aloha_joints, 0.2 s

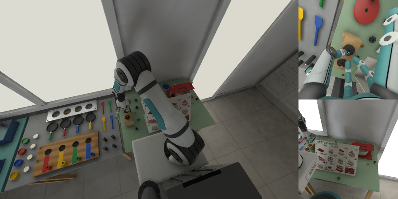R joints -27 48 103 0 29 146, 526 239 950, 0 0 -100, -49 -87 0, 22, tips 0 -19 147, 112 -36 129, 11 15 147, -11 15 147, -108 -35 133. Torso joints 860. Base. Camera 11 169 1794, 54 -16 -83, -28 -96 0
[-0.472, 0.834, 1.792, -0.001, 0.513, 2.557, 0.14, 0.000, -0.019, 0.147, 0.112, -0.036, 0.129, 0.011, 0.015, 0.147, -0.011, 0.015, 0.147, -0.108, -0.035, 0.133, 0.860, 0.000, 0.000, 0.000]

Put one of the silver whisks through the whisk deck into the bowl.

[-0.472, 0.834, 1.793, 0.001, 0.512, 2.554, 0.14, 0.000, -0.019, 0.147, 0.113, -0.036, 0.129, 0.011, 0.015, 0.147, -0.011, 0.016, 0.147, -0.112, -0.037, 0.130, 0.860, 0.000, 0.000, 0.000]
